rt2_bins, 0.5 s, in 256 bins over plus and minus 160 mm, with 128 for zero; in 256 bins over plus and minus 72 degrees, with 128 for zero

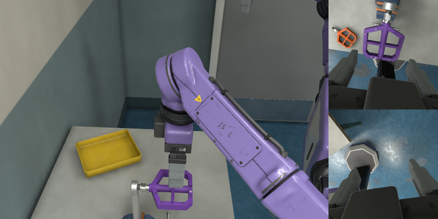R 425 -404 433, 0 0 -100, 0 -100 0, 94. L 408 347 335, 1 0 -100, 33 -94 1, 94. Base. Camera 255 780 811, 31 -74 -60, -92 -39 1

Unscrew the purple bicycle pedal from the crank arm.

0 128 128 128 128 128 128 0 132 125 127 134 130 128 8 128 128 128
